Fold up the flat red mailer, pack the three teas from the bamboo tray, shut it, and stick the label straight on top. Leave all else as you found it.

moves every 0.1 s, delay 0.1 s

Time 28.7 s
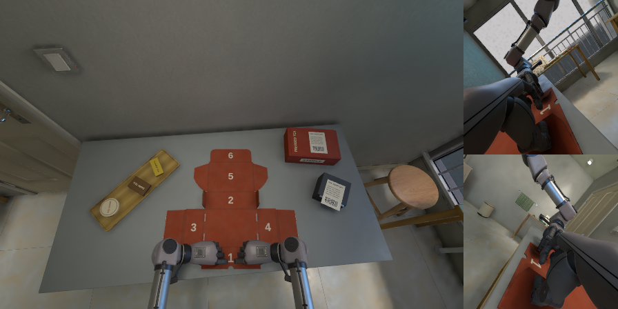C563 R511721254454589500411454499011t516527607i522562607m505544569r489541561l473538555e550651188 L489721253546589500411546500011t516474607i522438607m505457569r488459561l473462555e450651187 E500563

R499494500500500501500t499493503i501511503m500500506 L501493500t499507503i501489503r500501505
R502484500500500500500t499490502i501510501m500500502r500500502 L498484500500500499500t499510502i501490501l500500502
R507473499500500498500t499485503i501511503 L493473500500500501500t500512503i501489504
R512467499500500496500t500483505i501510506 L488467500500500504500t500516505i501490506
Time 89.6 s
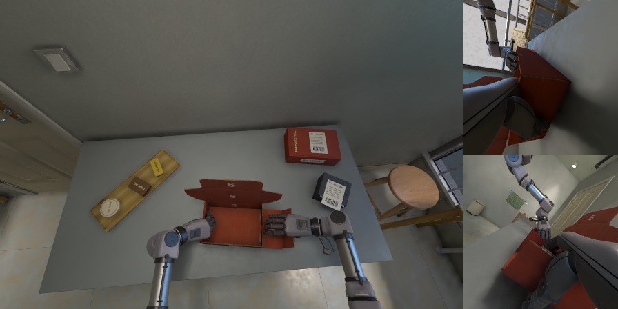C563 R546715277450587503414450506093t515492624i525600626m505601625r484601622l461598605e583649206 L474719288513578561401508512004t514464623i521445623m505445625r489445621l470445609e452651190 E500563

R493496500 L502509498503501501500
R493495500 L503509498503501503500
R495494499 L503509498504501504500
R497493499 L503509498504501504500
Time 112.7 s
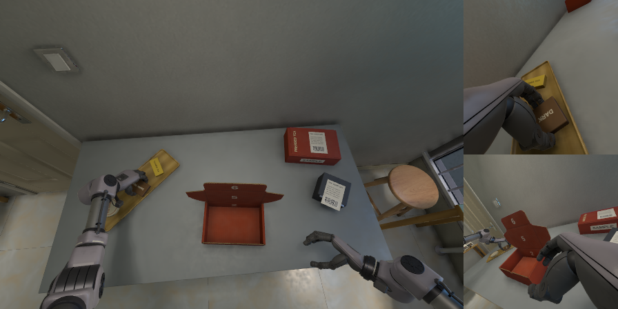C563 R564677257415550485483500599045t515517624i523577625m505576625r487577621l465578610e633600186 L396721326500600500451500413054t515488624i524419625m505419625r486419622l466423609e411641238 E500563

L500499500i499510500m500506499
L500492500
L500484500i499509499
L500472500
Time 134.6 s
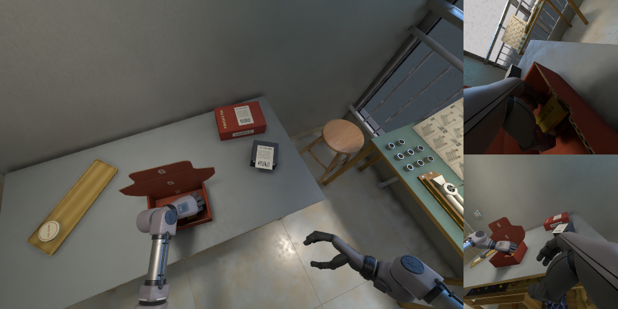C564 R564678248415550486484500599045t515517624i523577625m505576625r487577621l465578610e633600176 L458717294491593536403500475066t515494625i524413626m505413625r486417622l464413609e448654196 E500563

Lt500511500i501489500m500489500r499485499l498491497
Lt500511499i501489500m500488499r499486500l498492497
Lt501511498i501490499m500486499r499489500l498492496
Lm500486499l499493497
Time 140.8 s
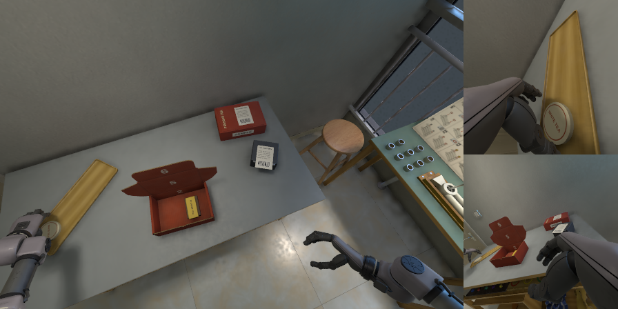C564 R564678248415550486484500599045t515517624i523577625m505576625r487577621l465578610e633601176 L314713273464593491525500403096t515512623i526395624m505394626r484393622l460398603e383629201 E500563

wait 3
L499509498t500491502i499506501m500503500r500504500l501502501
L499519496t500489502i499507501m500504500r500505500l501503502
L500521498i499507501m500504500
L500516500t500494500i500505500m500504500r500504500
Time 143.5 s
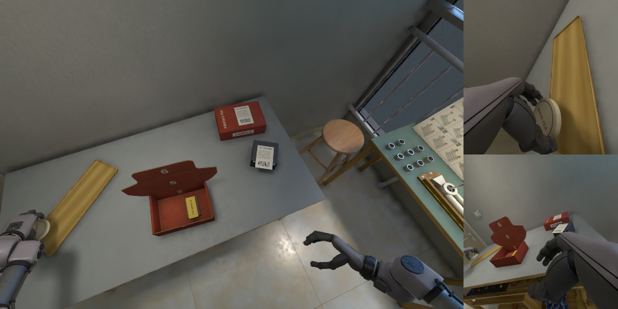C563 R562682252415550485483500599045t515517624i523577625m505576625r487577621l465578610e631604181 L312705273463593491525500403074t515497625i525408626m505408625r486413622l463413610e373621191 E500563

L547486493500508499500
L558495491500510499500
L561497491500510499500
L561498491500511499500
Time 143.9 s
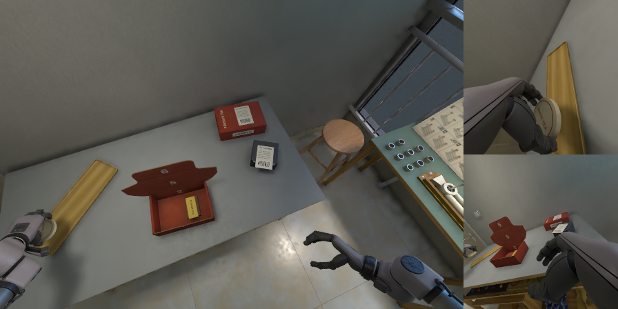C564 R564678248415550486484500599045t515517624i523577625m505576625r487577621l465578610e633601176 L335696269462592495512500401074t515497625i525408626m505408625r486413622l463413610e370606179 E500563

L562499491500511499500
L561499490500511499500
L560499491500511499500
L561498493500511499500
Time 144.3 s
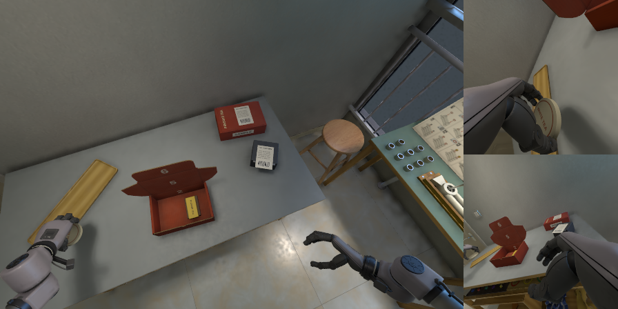C564 R564678248415550486484500599045t515517624i523577625m505576625r487577621l465578610e633600176 L361695265462593501496500400074t515497625i525408626m505408625r486413622l463413610e373606171 E500563

L562498497500511499500
L561498501500510500500
L559499504500510500500
L561498508500511499500
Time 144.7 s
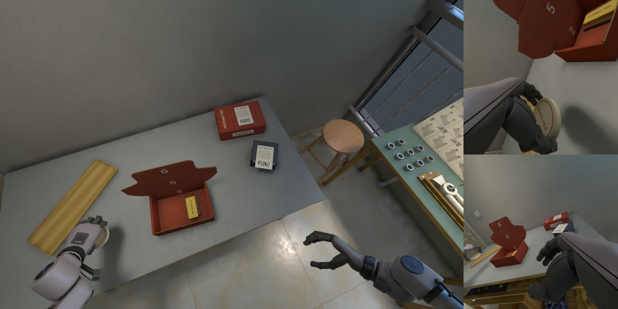C564 R564678248415550486484500599045t515517624i523577625m505576625r487577621l465578610e633601176 L386694264463592507481500402074t515497625i525408626m505408625r486413622l463413610e393624160 E500563

L560498512500511499500
L557498517500511500500
L555498523500511500500
L552498529500511500500
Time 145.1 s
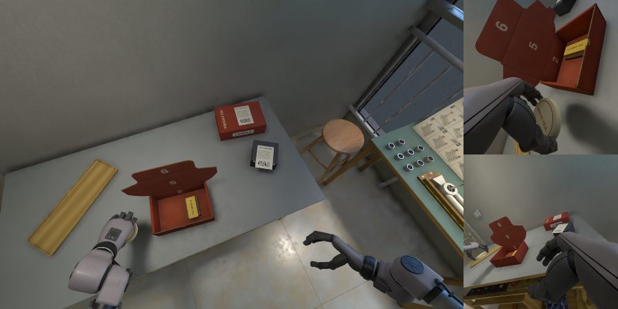C563 R562682252415550485483500599045t515517624i523577625m505576625r487577621l465578610e631604181 L412697273464593513465500406074t515497625i525408626m505408625r486413622l463413610e424646165 E500563

L548498534500511499500
L542502535499510499500
L534508532500509500500
L522522520500506500500
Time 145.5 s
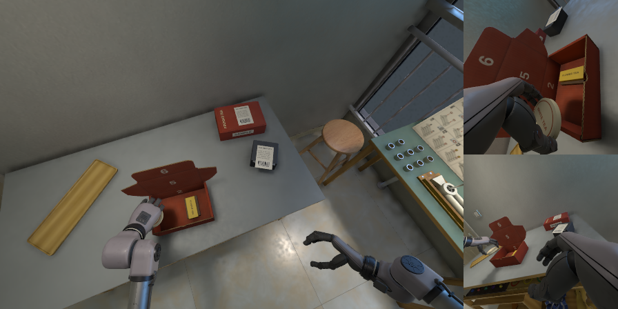C564 R564678248415550486484500599045t515517624i523577625m505576625r487577621l465578610e633601176 L432694283467593518452500412074t515497625i525408626m505408625r486413622l463413610e450651178 E500563

L510534508
L502541501
L500542500
L499537500
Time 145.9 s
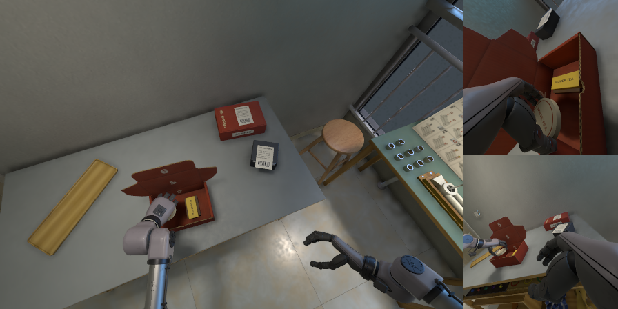C564 R564678248415550486484500599045t515517624i523577625m505576625r487577621l465578610e633600176 L436708287468593519449500414074t515497625i525408626m505408625r486413622l463413610e451652181 E500563

L499529500
L500521499
L500515499
L500507500
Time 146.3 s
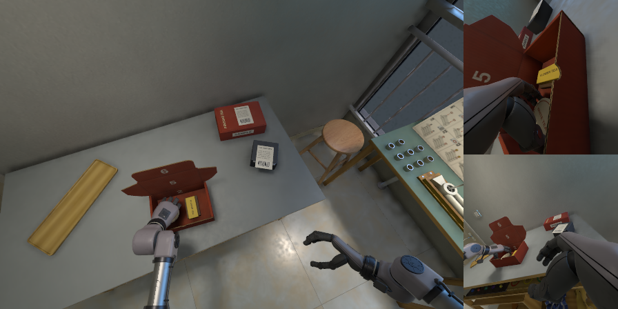C564 R564678248415550486484500599045t515517624i523577625m505576625r487577621l465578610e633600176 L436720287468593519449500414074t515497625i525408626m505408625r486413622l463413610e450652182 E500563

L500502500
L500500500
hold
Lt500490500i500507500m500503500
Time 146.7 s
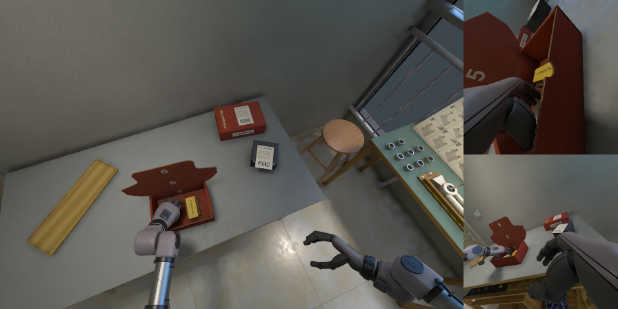C564 R564678248415550486484500599045t515517624i523577625m505576625r487577621l465578610e633601176 L436721287468593519449500414074t515497625i525408626m505408625r486413622l463413610e450652183 E500563

Lt500497500i500502500m500501500
Lt500501500i500499500m500499500
Lr500499500l500499500
Lt500501500i500499500m500499500r500498500
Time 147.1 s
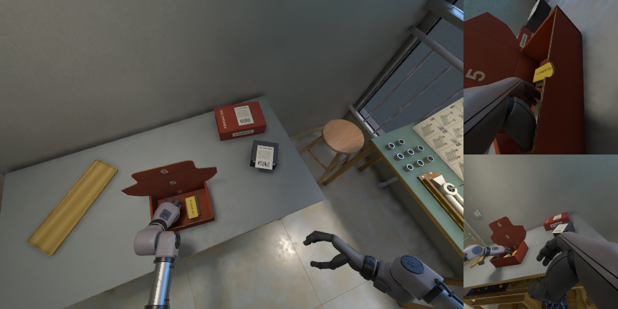C564 R564678248415550486484500599045t515517624i523577625m505576625r487577621l465578610e633600176 L436721287468593519449500414077t515498624i525406625m505407625r486413622l463413610e450652183 E500563

Li500499500m500499500l500498499
Lt500503500i500497500m500496500r500496500l499496499
Lt500506500i501494500m500494500r499492500l498493497
Li500496500r499490500
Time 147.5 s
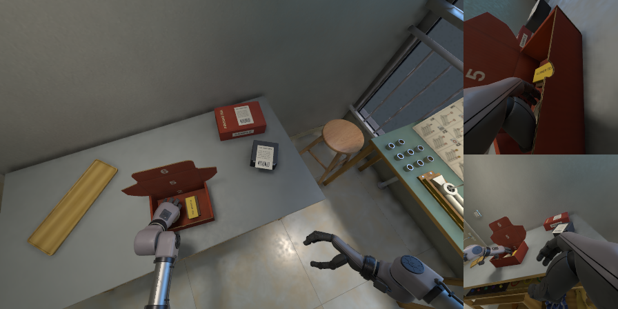C564 R564678248415550486484500599045t515517624i523577625m505576625r487577621l465578610e633600176 L436721287468593519449500414081t514500624i525404625m505404625r485410622l463412609e450652183 E500563

Lm500498500l499493497
hold
Lt501501500l499494497
L500499500
L500491500
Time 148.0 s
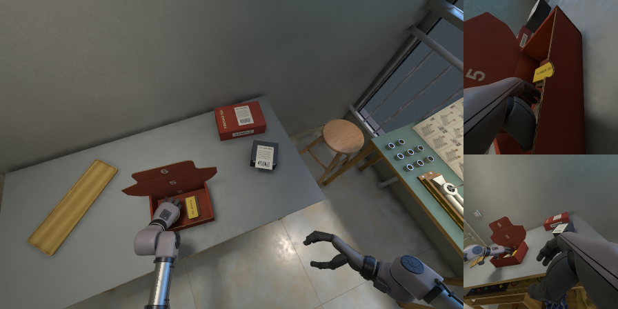C564 R564678248415550486484500599045t515517624i523577625m505576625r487577621l465578610e633600176 L436721287468593519449500414089t515505624i525401625m505401625r485401622l462407608e450652183 E500563

L500480500
L500468500
L500461500
L500455500
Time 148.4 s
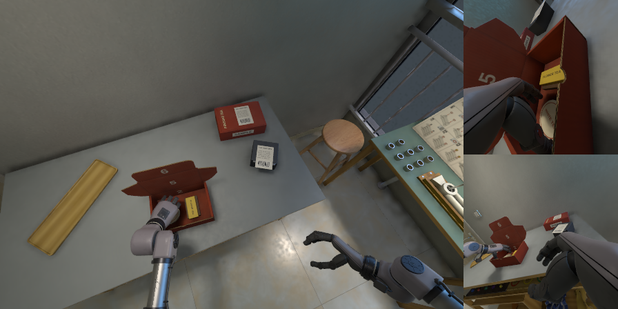C564 R564678248415550486484500599045t515517624i523577625m505576625r487577621l465578610e633601176 L436711287468593519449500414090t515506624i525401625m505401625r485401622l462407607e451652180 E500563

L499456498499500499500
L498465489497497494500
L496473479495494489500
L494486467492492483500
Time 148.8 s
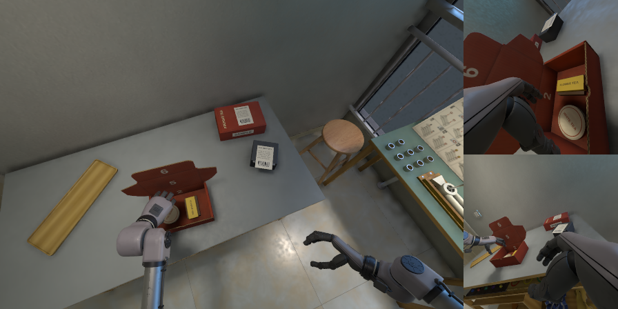C564 R564678248415550486484500599045t515517624i523577625m505576625r487577621l465578610e633601176 L435694282475596514453501412090t515506624i525401625m505401625r485401622l462407607e448651177 E500563

L493495460490490479500
L493500466491491482500
L496500476494494487500
L499500490497497493500
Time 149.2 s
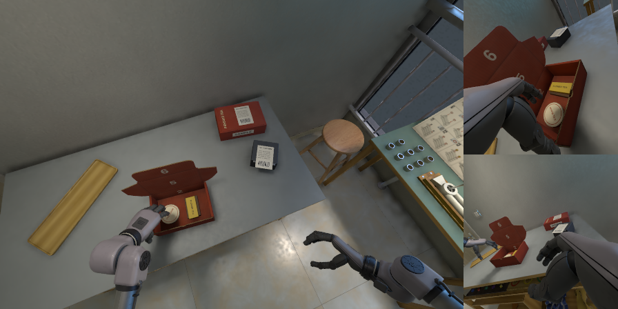C563 R561682252415550485483500599045t515517624i523577625m505576625r487577621l465578610e631604181 L431696271496600501464500407090t515506624i525401625m505401625r485401622l462407607e427649168 E500563

L500500497499499498500
hold
hold
B501501501
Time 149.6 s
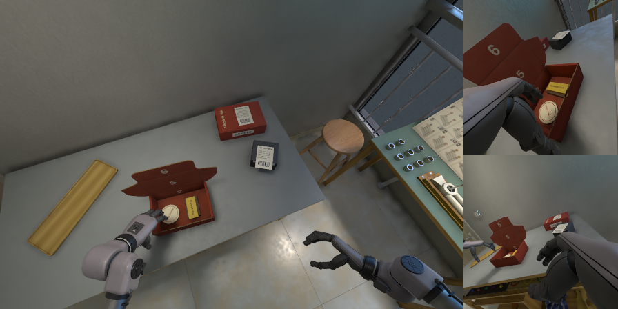C564 R564678248415550486484500599045t515517624i523577625m505576625r487577621l465578610e633601176 L434692267500600500465500406090t515506624i525401625m505401625r485401622l462407607e426644165 E500563

B507504510
B519509527
B532516545
B541521558
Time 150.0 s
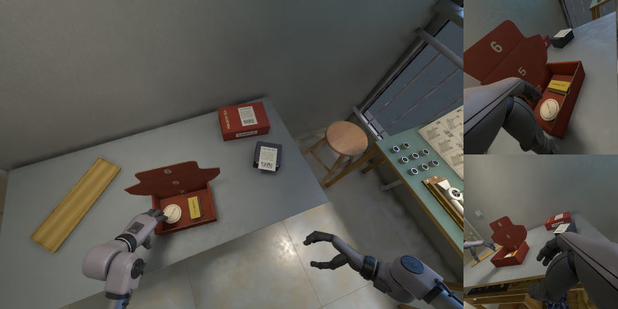C564 R560679256415550482479500598045t515517624i523577625m505576625r487577621l465578610e631601194 L429693269500600500469500405090t515506624i525401625m505401625r485401622l462407607e426645168 E500563

B543523562
B541521559
B534518549
B523512533
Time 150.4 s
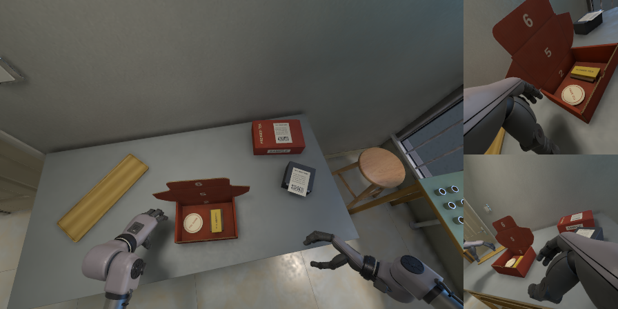C563 R558679261416550481478500598045t515517624i523577625m505576625r487577621l465578610e630602193 L426693273500600500470500405090t515506624i525401625m505401625r485401622l462407607e425645169 E500563

hold
hold
hold
hold
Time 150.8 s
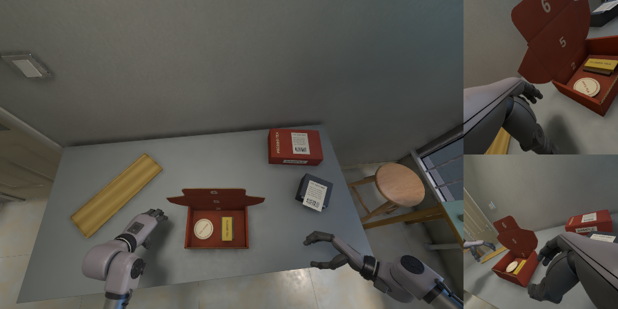C563 R563684252415550484482500598045t515517624i523577625m505576625r487577621l465578610e633606183 L432698270500600500466500406090t515506624i525401625m505401625r485401622l462407607e427650167 E500563

hold
hold
R501500501t500499500m500501500 L500500500500500499500t500499500i500501500m500501500l500499500
R501501508501502501500t500496500i500504500m500505500r500504500l499504500 L496498505499499494500t500495500i500504500m500504500r500503500l501504502
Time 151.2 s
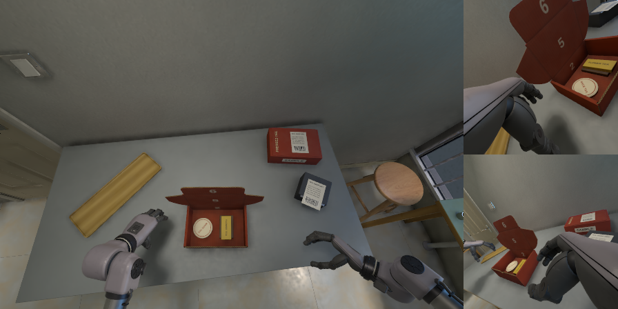C563 R561677253415550485483500599045t515517624i523577625m505576625r487577621l465578610e630599182 L430690271500600500465500406090t515506624i525401625m505401625r485401622l462407607e424643169 E500563

R502503516501503503500t500492500i501507500m500508500r499508500l499507500 L491497509498498488500t500494500i499505500m500505500r500504500
R502505526502505504500t500489500i501510500m500510500r499510500l498510500 L485494515497496481500t500495500i500505500m500505500r500504500
R504506534502507505500t500491500i501509500m500509500r499509500l499505500 L483493519495495474500t500495500i500505500m500505500r500504500
R503507538502507507500 L482492522494494470500t500499500i500501500m500501500r500505500
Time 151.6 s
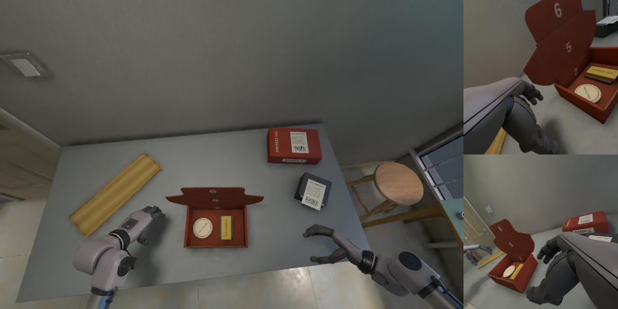C563 R563678264412546493490497599065t515507624i524587625m505587625r486587621l463588609e624609181 L427688277526596495470504405077t516499624i525407625m505407625r485406622l463411609e398634176 E500563

R499507538502506508500l500502500 L483492523495493470500t500492500i500504500m500502500r500505500
R496506537501506507500 L486493523495493471500t499499500i500502500r500501500
R493505537500505508500 L489494525495494471500t500496500r500501500
R488504537500504509500 L492493527495494471500t500501500i500501500m500502500r500501500
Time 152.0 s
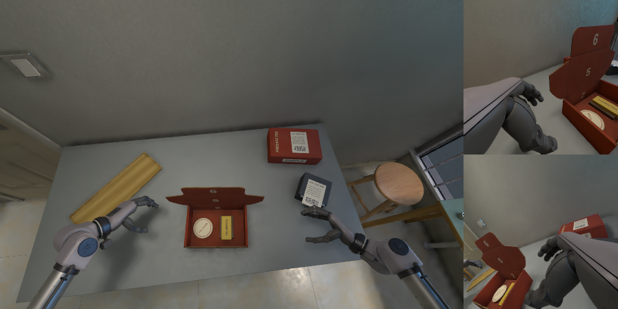C563 R563688278407537499497495600069t515505624i524589625m505590625r485589621l463588609e614634186 L423693284560580493481506402070t515495624i524410625m505408625r485409622l463411609e382632188 E500563

R484503538499503509500 L496493528495493470500m500502500
R480501538498502509500 L500494527495493470500
R476499538498501510500 L504495528495494471500
R471497537497500510500 L506495529495494471500
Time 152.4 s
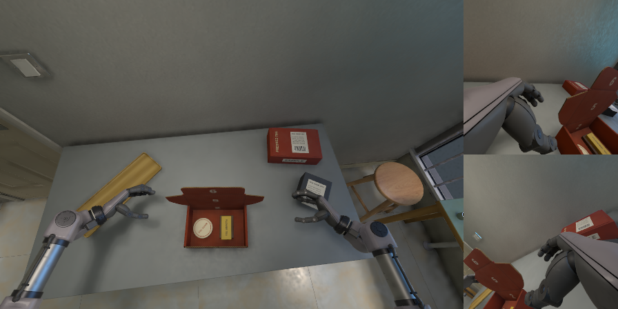C563 R554681294403523502502497600070t515505624i524589625m505590625r485589621l463588610e597640196 L422682297588547495492504400069t515495624i524411625m505410625r485410622l463411609e385631203 E500563

R467495536497499510500 L509495529495494472500
R467495528497499507500 L513496522496496479500
R470497519498499505500 L517498514497497486500
R475499509 L518500506499498493500
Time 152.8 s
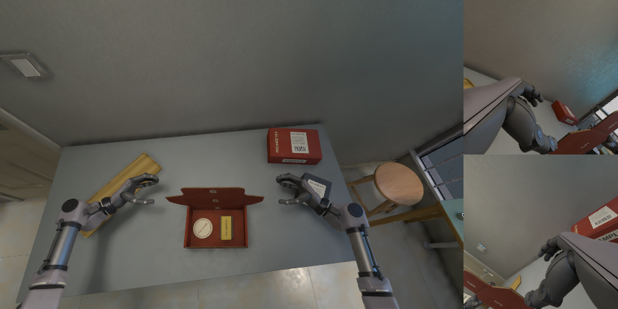C563 R540678308401510500500501600070t515505624i524589625m505590625r485590621l463588610e583647207 L427678308599513499499500400069t515495624i524411625m505410625r485410622l463411609e394638213 E500563

R481500503 L516501502
R490500499 L510500500500500500500
hold
hold
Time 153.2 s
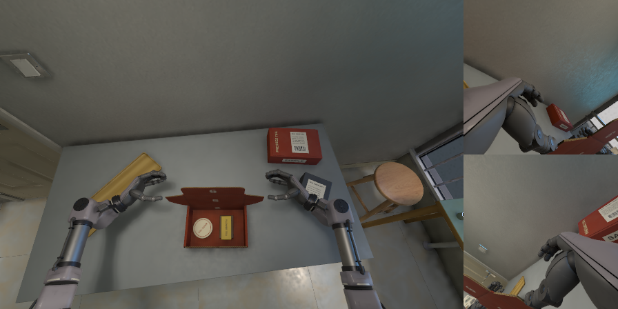C563 R533678309400509500500501600070t515505624i524589625m505590625r485589621l463588610e579649208 L433678309600509500500499400069t515495624i524411625m505410625r485410622l463411609e397639213 E500563

hold
R500500500
hold
R496500500 L504500500
R492500501 L508500501499500500500
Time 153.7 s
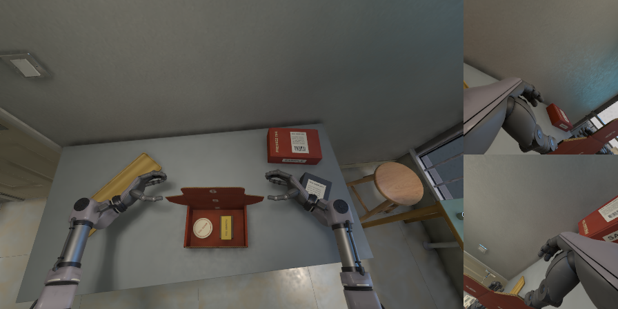C563 R533678309400509500500501600070t515505624i524589625m505590625r485590621l463588610e578649207 L433678309600509500500499400069t515495624i524411625m505410625r485410622l463411609e397640213 E500563

R490500501 L510501501
R491500500499500500500 L510501500
R494500495 L507500496
R496500490 L505499490
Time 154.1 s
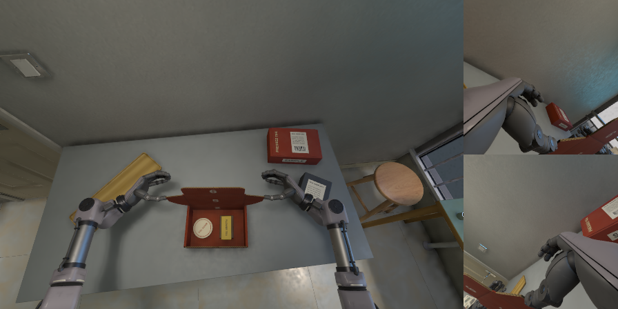C563 R530678309400509500500502600070t514504624i524589625m505590625r485590621l463588610e576650207 L436678309600509500500498400070t515496624i524411625m505410625r485410622l463411609e398641212 E500563

R494500484t501500500 L506500484
R492500480 L509500480
R488500479 L513500480
R485499481t502502501 L516499481
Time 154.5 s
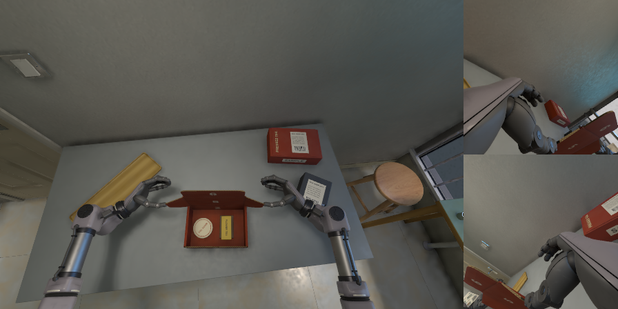C563 R528678301400509499499502600072t515503624i524589625m505590625r485589621l463588610e575650200 L438678301600509499499498400071t515497624i524411625m505410625r485410622l463411609e397640205 E500563

R484499483 L517499483
R482500484t501503501 L518500484t500497500
R481500487 L519500487
R480499490 L520500490
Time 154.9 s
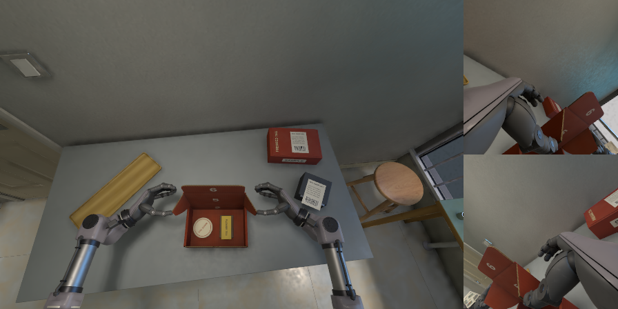C563 R521678295400509500500502600071t516504625i524589625m505590625r485590621l463588610e569650193 L446678295600509500500498400070t516496624i524411625m505410625r485410622l463411609e398640197 E500563

R481500494 L519500494t500498501
R483500497t499502500 L516500498
R490500499 L510500500t499498501
hold
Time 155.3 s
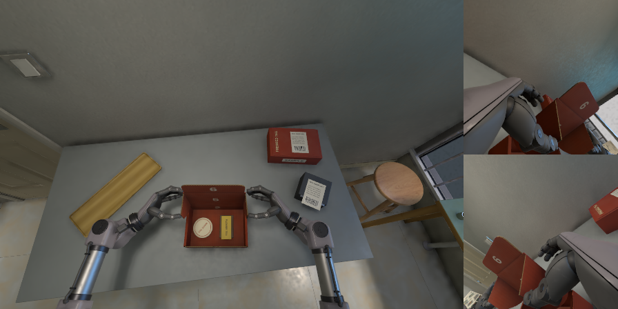C563 R514678293400509500500502600070t516505625i524589625m505590625r485590621l463588610e563651191 L452678293600509500500498400070t516496625i524411625m505410625r485410622l463411609e403642194 E500563

Lt499498500
Rt499501499
R499500501i500497500m500498500r500497500l500499500 Lt499501499i500502500m500502500r500501500l501503501
R498500502499500500500t499504500i499494500m500495500r501494500l501496500 L502500503499500500500t499498499i500505500m500505500r500505500l501506500
R497500503498501500500t499506500i499494500l501497500 L503500505497501500500t499497500m500505500
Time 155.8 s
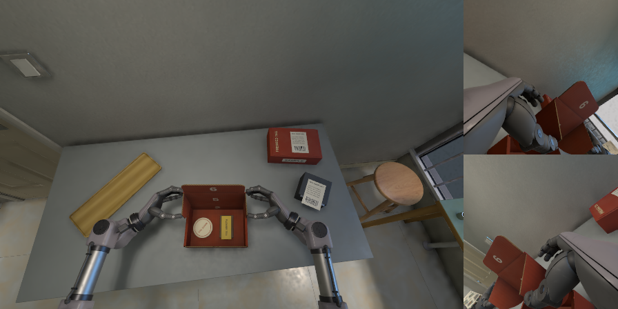C563 R514678293400509500500503600067t515505624i524587625m505588625r486587621l464584611e562651191 L452678293600509500500497400068t516496624i524413625m505412625r486412622l464414610e403643194 E500563

R497500503498501500500t499507500i499494500m500495500r500495500l500500499 L504499504t499494500i500505500m500505500r500505500l501504500
R497499501i499495500m500495500r500495500l499503498 L503499501t500494500i500505500m500505500r500505500l501504500
R496500500t500505500i499495500m500495500r500495500l499503498 L503500500t500495500i500505500m500505500r500505500l501505500
R496500500t500505500i500495500m500495500r500495500l498507498 L503500500t500495500i500505500m500505500r500505500
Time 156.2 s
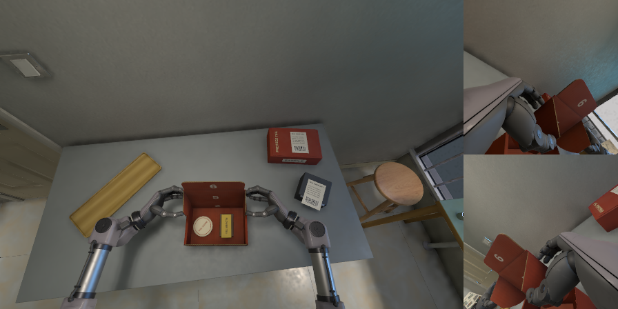C563 R513678294400509500501505600055t515510624i524580625m505581625r486580621l465580611e560651191 L453678294600509499499495400058t515491624i524418625m505419625r486418622l465420609e404643195 E500563

R497500500t500505500i500500501m500495500r500495500l498508498 L504500501t500495500i500500501m500505500r500505500l501504500
R496500500t500501500i500501500m500495500r500495500 L504500500i500499500m500505500r500505500l501505500
Rm500495500r500496500 L504500499t500493500i500503500m500501500l501503500
R495500500r500496500 L505500499t500491500i500506499l500501500
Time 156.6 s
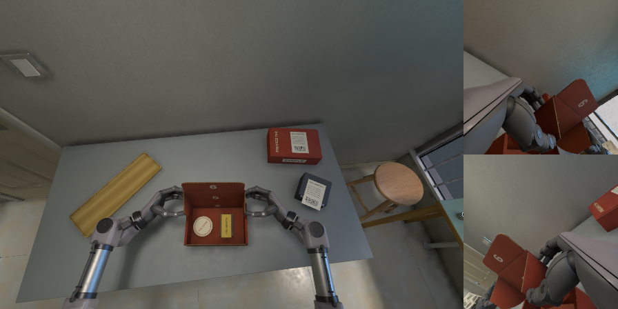C563 R513678294400509501501505600055t514509624i523580625m505579625r487575621l463588609e560651191 L454678294600509499500495400057t515492624i524418626m505421625r487424622l466426609e405643195 E500563

R492500499m500495500r500496500 L508500500r500501500
R489500499t501502500r500496500 L510500500t501490500i500504500r500501500
R486500499t501502500r500496500 L512499500t501488500
R484500500t501503500r500496500 L515499500t501487499i500504500m500502500r500500501
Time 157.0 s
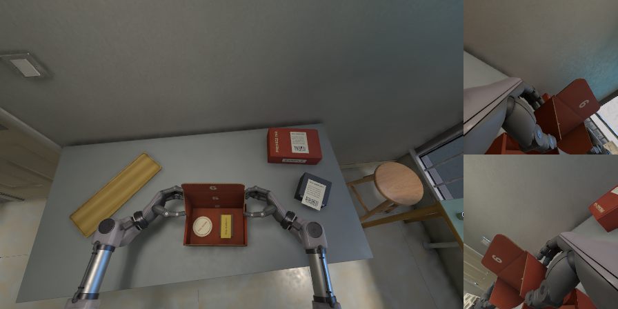C563 R511678294401510502502504600058t515503624i524580625m505573622r487569621l463588609e558651190 L455678295599510500501495400057t515493625i523421625m505420625r487425620l466425609e406644194 E500563

R482500501t500509500i500497500m500504503r500504501 L517499500t500486499m500503500
R480499501t500514500i500496500m500504502 L519500501t500484499i500505500r500499502
R480499501t499516500i500496500m500501500 L521500501t499483499
R480499502t500514500i500496500m500499500 L522499501t499482498i500505499r500498504
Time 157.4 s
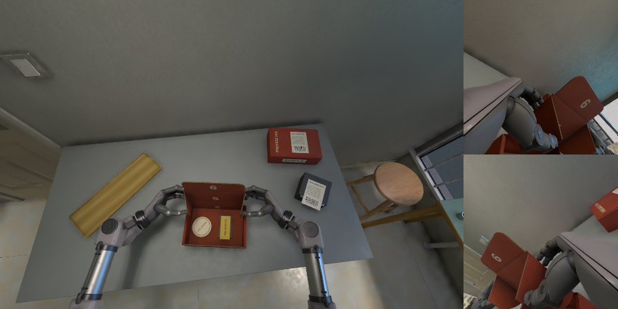C563 R509679295401512502503505600051t515510624i523577625m505576625r488558612l463588609e555651191 L457678296599512502503495400055t517493625i523422626m505422625r487425617l466425609e408645194 E500563

R481497504t500511500i500495500m500496500r499513509 L521499500t499481498i500506499m500503499
R482497504t500512499i500494500m500496500r499517512 L521500500t499481498
R482497504t500508499i500497500r499519514 L520500499t499480498i499508499r500499505
R483497504t500508499i500498500m500497500r498521517 L520500499t499478497i499510499m500506499l500501500
